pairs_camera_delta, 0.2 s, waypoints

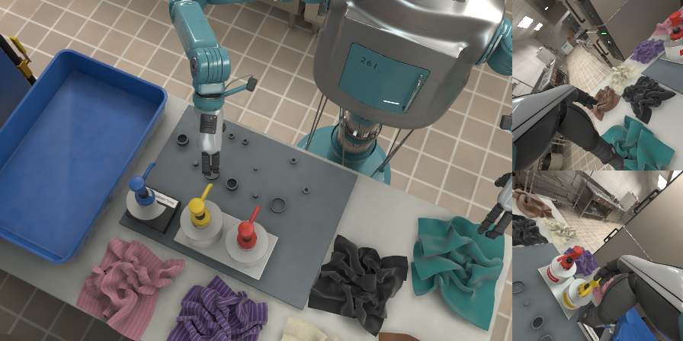R -93 -38 1086, -1 37 93, -14 92 -37, 63, tips 15 8 125, 24 85 126, 7 85 126. L 498 76 1000, 0 37 93, 43 -84 34, 96, tips 15 12 123, 21 -106 124, 4 -106 125. Base. Camera 2198, 0 -37 -93

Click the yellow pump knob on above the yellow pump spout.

done
